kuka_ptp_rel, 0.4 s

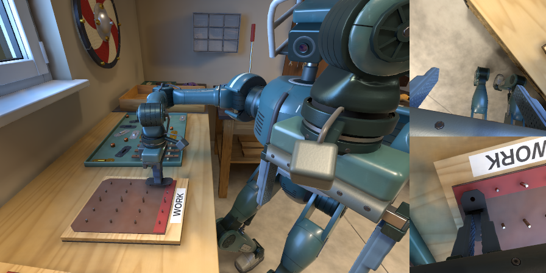R joints 85 44 -80 108 -91 98 -80, 436 -176 52, -1 0 -100, 60 80 0, 11. L joints 142 47 -119 99 -55 97 -135, 415 243 250, 0 0 -100, 0 -100 0, 110. Torso joints 243. Base. Camera 613 307 455, -52 -72 -46, -82 58 2

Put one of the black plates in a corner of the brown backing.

R: PTP_REL {A1 -0.86, A2 0.35, A3 -0.25, A4 0.23, A5 -0.58, A6 -0.95, A7 -0.56}
R: GRIP(0.0)
